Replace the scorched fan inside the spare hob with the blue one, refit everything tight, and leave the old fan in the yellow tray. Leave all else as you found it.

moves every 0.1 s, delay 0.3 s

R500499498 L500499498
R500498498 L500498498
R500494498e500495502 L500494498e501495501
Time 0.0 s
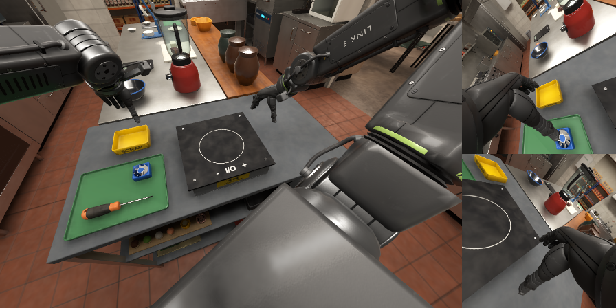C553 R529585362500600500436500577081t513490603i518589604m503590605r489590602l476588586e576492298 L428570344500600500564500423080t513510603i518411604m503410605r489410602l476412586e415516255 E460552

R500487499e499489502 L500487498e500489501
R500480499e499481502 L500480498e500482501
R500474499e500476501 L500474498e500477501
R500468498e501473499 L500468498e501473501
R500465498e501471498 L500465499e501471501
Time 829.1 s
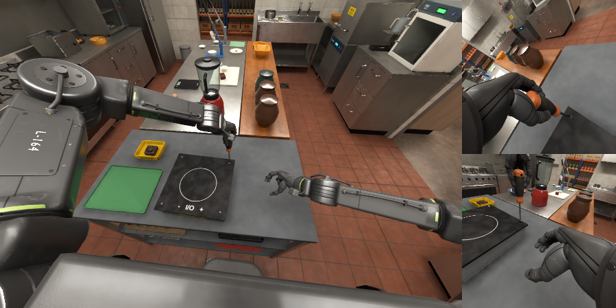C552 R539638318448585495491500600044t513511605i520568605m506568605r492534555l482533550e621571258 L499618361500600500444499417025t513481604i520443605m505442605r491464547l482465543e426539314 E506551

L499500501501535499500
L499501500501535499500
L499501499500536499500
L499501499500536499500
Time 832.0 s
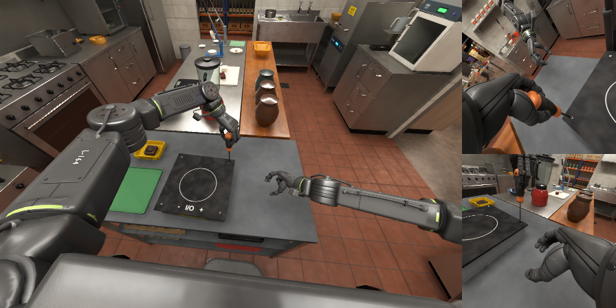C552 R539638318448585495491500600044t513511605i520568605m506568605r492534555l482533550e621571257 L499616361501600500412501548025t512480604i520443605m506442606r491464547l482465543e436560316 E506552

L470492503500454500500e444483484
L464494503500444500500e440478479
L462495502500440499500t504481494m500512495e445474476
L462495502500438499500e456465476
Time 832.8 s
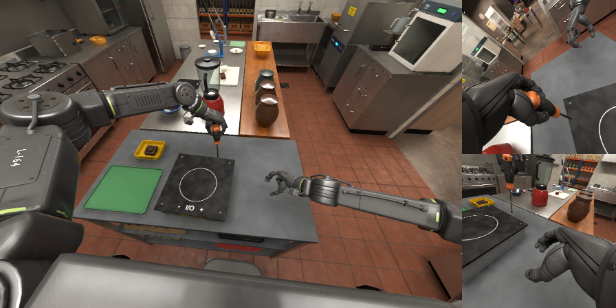C552 R539638318448585495490500600044t513511605i520568605m506568605r492534555l482533550e622571258 L485610364498600501404499471025t510481604i520443605m506442606r491464547l482465543e411548308 E506551

L464497504501437499500
L463497506502436500500e501497500
L463498507502436500500e509499506
L463499506502436501500e515499510
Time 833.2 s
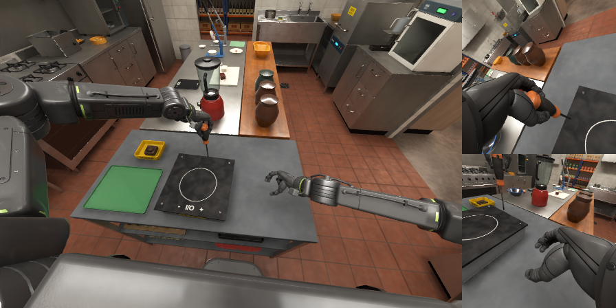C552 R539638318448585495491500600044t513511605i520568605m506568605r492534555l482533550e621571258 L473609365499600499445498417025t512481604i520443605m506442606r491464547l482465543e404538303 E506551

L463500505501436501500e519501513
L463501504500436501500e527495516
L463501504500436501500e535485517
L463501504500436502500e544478518
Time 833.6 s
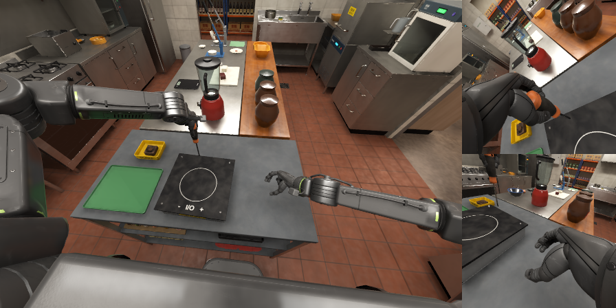C552 R539638318448585495491500600044t513511605i520568605m506568605r492534555l482533550e621571258 L461609367501600499511499401025t512481604i520443605m506442605r491464547l482465543e405537303 E506551

L463500504500436502500e547479517
L463499504499436502500t503480494e548484516
L465499504499439502500e549490515
L476498503500455501500e539495512
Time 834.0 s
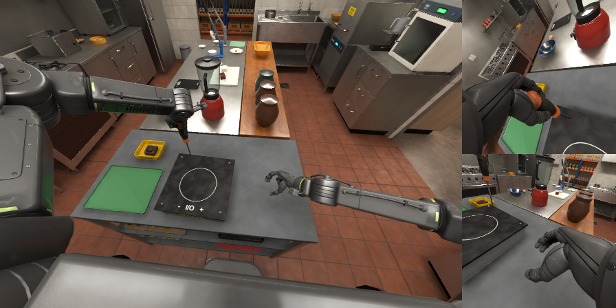C552 R539638318448585495491500600044t513511605i520568605m506568605r492534555l482533550e621571258 L450610369501600499572499431025t512481604i520443605m506442605r491464547l482465543e413534307 E506551

L488497501
hold
L498498498500496501500
hold
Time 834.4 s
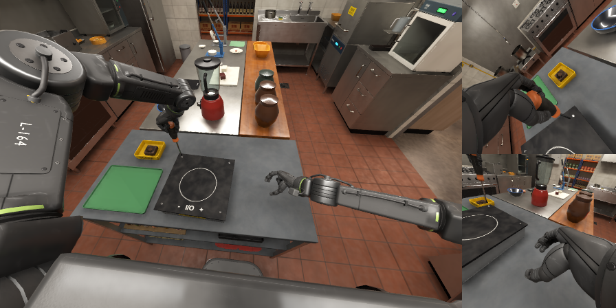C552 R539638318448585495491500600044t513511605i520568605m506568605r492534555l482533550e621571258 L438611370500600499599500489025t513481604i520443606m506442605r491464547l482465543e427529311 E506552

L500499499
hold
hold
L500504500
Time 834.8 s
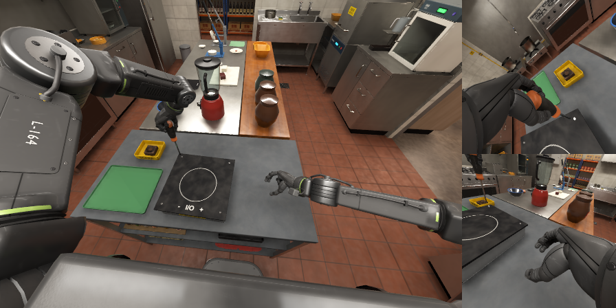C552 R539638318448585495491500600044t513511605i520568605m506568605r492534555l482533550e621571258 L437610371500600500600500498025t513481604i520443606m506442605r491464547l482465543e429529312 E506552

L500509501
L500513503501500499500
L500513503
L500509502
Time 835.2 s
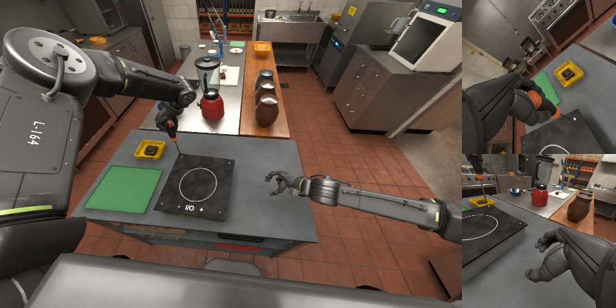C552 R539638318448585495491500600044t513511605i520568605m506568605r492534555l482533550e621571258 L437610371499600499600501499025t513481604i520443606m506442605r491464547l482465543e430529312 E506551

hold
hold
hold
hold
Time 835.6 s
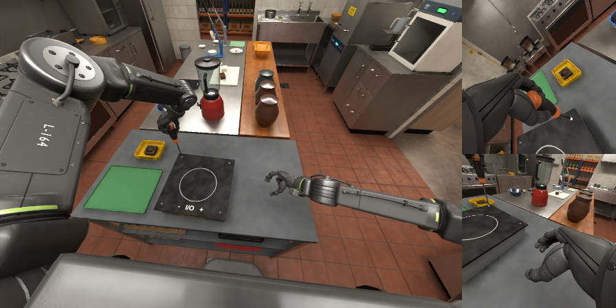C552 R539638318448585495491500600044t513511605i520568605m506568605r492534555l482533550e621571258 L438614372500600500600500499025t513481604i520443606m506442605r491464547l482465543e431532313 E506552

hold
hold
L500499499
hold
L500499499
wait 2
L499501499
L499502499
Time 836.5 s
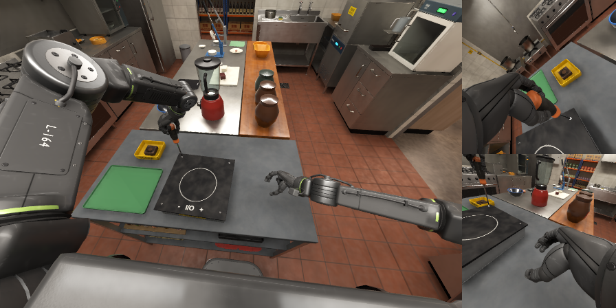C552 R539638318448585495491500600044t513511605i520568605m506568605r492534555l482533550e621571258 L438615372500600500600500499025t513481604i520443606m506442605r491464547l482465543e431533313 E506552

L498503498
L499503498
L499502498
hold
hold
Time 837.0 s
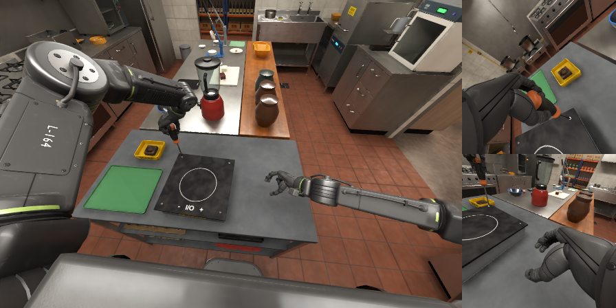C552 R539638318448585495491500600044t513511605i520568605m506568605r492534555l482533550e621571258 L438616372500600500600500499025t513481604i520443606m506442605r491464547l482465543e431533314 E506552

hold
L499501499
hold
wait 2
L500501498
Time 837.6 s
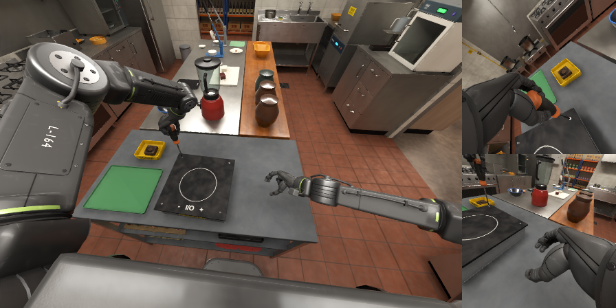C552 R539638318448585495491500600044t513511605i520568605m506568605r492534555l482533550e621571258 L438617372500600500600500499025t513481604i520443606m506442605r491464547l482465543e431534314 E506551

hold
hold
hold
L499501499500505500500
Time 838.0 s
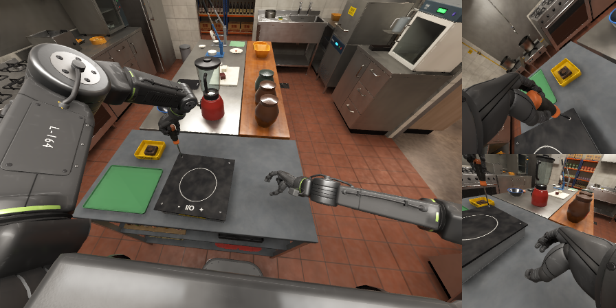C552 R539638318448585495491500600044t513511605i520568605m506568605r492534555l482533550e621571258 L437617372500600500600500499025t514481604i520443606m506442605r491464547l482465543e431534314 E506551

L500501499500511500500
L500500498500521500500
L501500498500532500500t501480494m499510497
L501501497500544500500e467494488
L502501496499553500500e451504482
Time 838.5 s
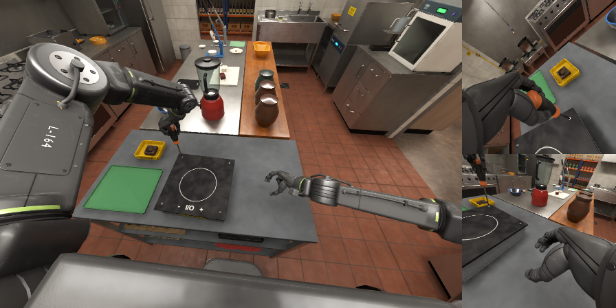C552 R539638318448585495491500600044t513511605i520568605m506568605r492534555l482533550e621571258 L438617372500600500600500494025t514481604i520443606m506442605r491464547l482465543e430533314 E506551

L503501496500559499500e438516476
L502501496500562499500e434525471
L501501496501563499500e434534466
L500500495501562500500e440537463
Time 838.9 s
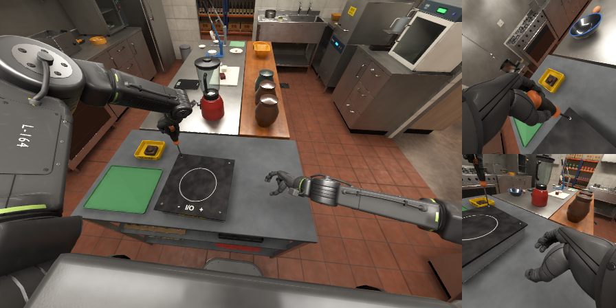C552 R539638318448585495490500600044t513511605i520568605m506568605r492534555l482533550e621571258 L438617372500600500589500454025t514481604i520443606m505442605r491464547l482465543e421531310 E506551

L498500495501562500500e450533464
L498500495501562500500e462524468
L497500495501561499500e474516476
L497501495501559499500t500480494
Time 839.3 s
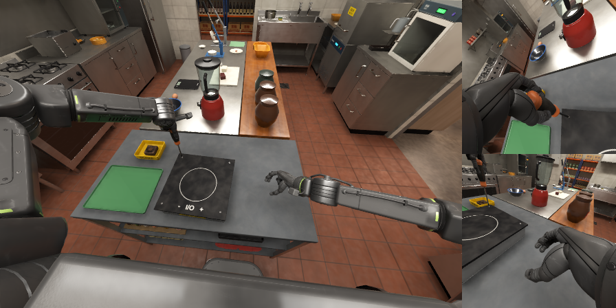C552 R539638318448585495491500600044t513511605i520568605m506568605r492534555l482533550e621571258 L440617371500600499540499408025t514481604i520443606m505443605r491464547l482465543e401539301 E506551

L496500496501557499500
L495500498501555499500
L495500499501555498500
L496500499501558498500e510523512
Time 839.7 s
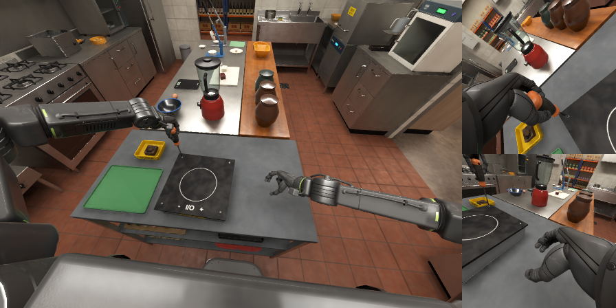C552 R539638318448585495491500600044t513511605i520568605m506568605r492534555l482533550e621571258 L439617370499600498474498404025t514481604i520443606m505443605r491464547l482465543e391545292 E506551

L497500498501561497500e519522521
L498500498501563497500
L498500498500560497500
L498500498500555498500
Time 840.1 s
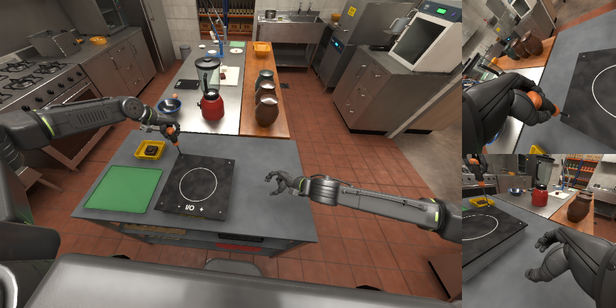C552 R539638318448585495491500600044t513511605i520568605m506568605r492534555l482533550e621571258 L438617369498600499423497436025t513481604i520443605m505443605r491464547l482465543e390551292 E506552

L499500498500542499500
L500500498500526499500
hold
hold
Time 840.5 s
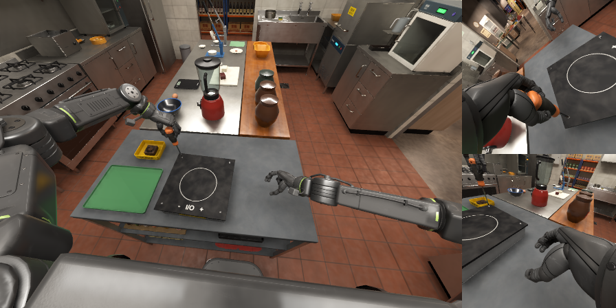C552 R539638318448585495491500600044t513511605i520568605m506568605r492534555l482533550e621571258 L437617369499600500400499497025t513481604i520443605m505443605r491464547l482465543e400556301 E506552

Lt499480494
hold
hold
hold
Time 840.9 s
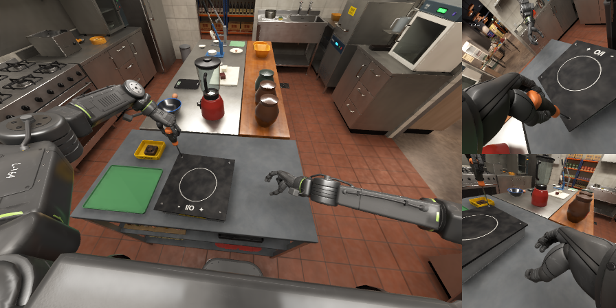C552 R539638318448585495491500600044t513511605i520568605m506568605r492534555l482533550e621571258 L437617369501600500402501519025t513481604i520443606m505442605r491464547l482465543e405558304 E506551

L500499498500498500500
L499497498500497500500
L499495498500496500500t502480494
L499492499500493500500
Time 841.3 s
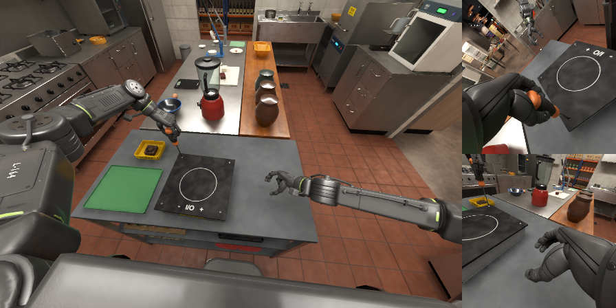C552 R539638318448585495491500600044t513511605i520568605m506568605r492534555l482533550e621571258 L437617369501600500402501519025t511481604i520443605m505442606r491464547l482465543e405558305 E506551

L500493499500485501500e489491493
L501495500500474501500
L501497500500457500500
L501498500500443500500
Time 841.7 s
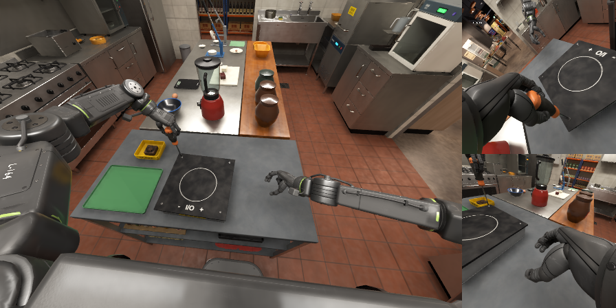C552 R539638318448585495491500600044t513511605i520568605m506568605r492534555l482533550e622571258 L437616369501600500401501515025t511480604i520443606m505442606r491464547l482465543e404557303 E506552

Re499501502 L500498500501436500500t503481494e469481470
L501498500501435499500
L502498500502437498500
L504498500502441498500e495479493
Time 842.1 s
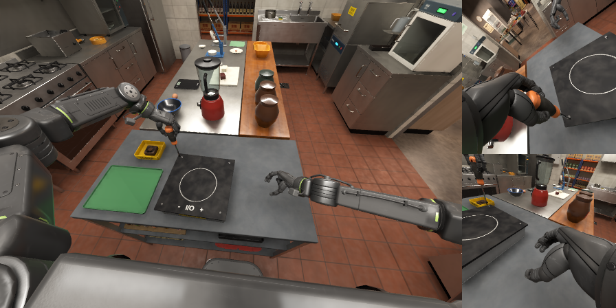C552 R539638318448585495491500600044t513511605i520568605m506568605r492534555l482533550e621571258 L437616369498600499403498475025t511480604i520443606m505442606r491464547l482465543e395554297 E506551

L505497500502444498500e498492497
L504497501502440498500
L502497502503434499500
L500496504503428500500
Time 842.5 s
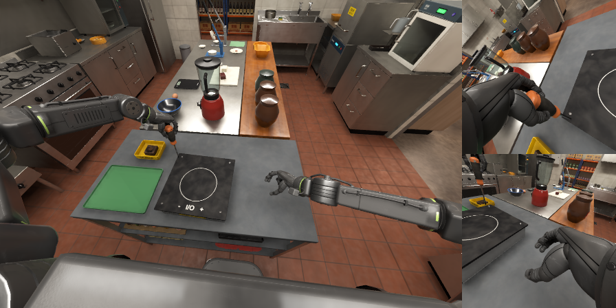C552 R539638318448585495491500600044t513511605i520568605m506568605r492534555l482533550e622571258 L436616370498600498442497418025t512480604i520443606m505442606r491464547l482465543e390546291 E506552

L501496504503426501500e533499533
L501497504502425501500e545492540
L502499502501426502500e558479543
L501499501501426502500e568472542
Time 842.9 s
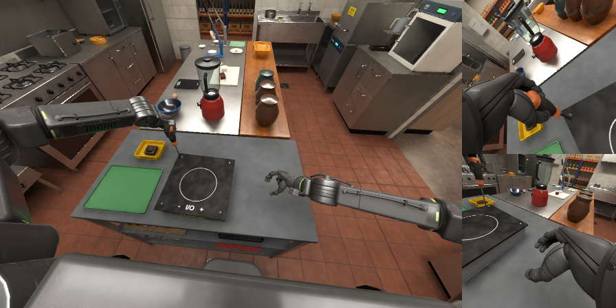C552 R539638318448585495491500600044t513511605i520568605m506568605r492534555l482533550e622571258 L437616370500600497507497400025t512480604i520443606m505442606r491464547l482465543e392546293 E506552

L500497501500427503500e578468538
L499495501501436502500e575471530
L500494501501449502500e564480521
L501494501501467501500e545489513
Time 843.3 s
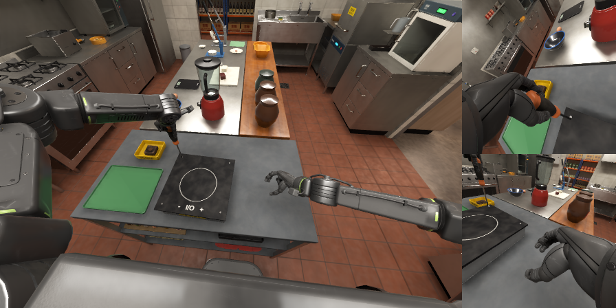C552 R539638318448585495491500600044t513511605i520568605m506568605r492534555l482533550e621571258 L438616371502600499578498437025t512480604i520443606m505442606r491464547l482465543e407542305 E506551

hold
hold
Lt503481495m500511496
L499499499
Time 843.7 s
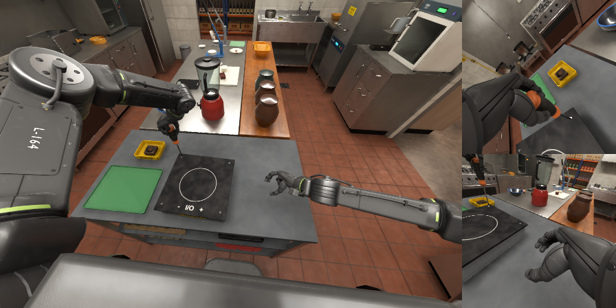C552 R539638318448585495491500600044t513511605i520568605m506568605r492534555l482533550e621571258 L437616372500600500600500493025t512480604i520443606m505442606r491464547l482465543e427534313 E506552

hold
hold
L498499498500500501500
L497499498
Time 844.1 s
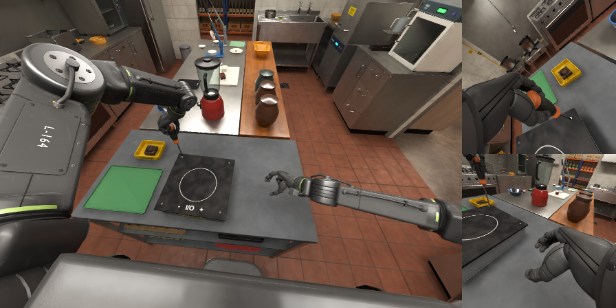C552 R539638318448585495491500600044t513511605i520568605m506568605r492534555l482533550e621571258 L438615372500600500600500499025t513481604i520443606m505442606r491464547l482465543e430534313 E506552

L497500498
L498502499
L499504499
L499504499500501500500
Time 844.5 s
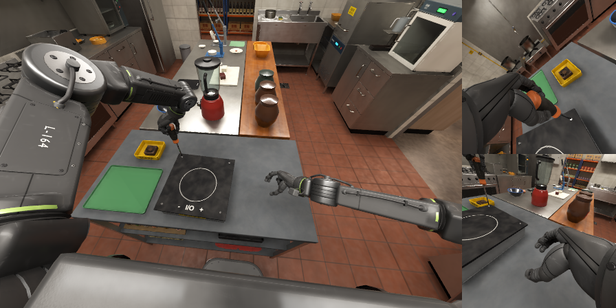C552 R539638318448585495491500600044t513511605i520568605m506568605r492534555l482533550e621571258 L437615372500600500600500499025t514481604i520443606m505442606r491464547l482465543e429534313 E506551

L499504499500505500500
L499503498500510500500
L500503497500521500500
L501503496500532500500
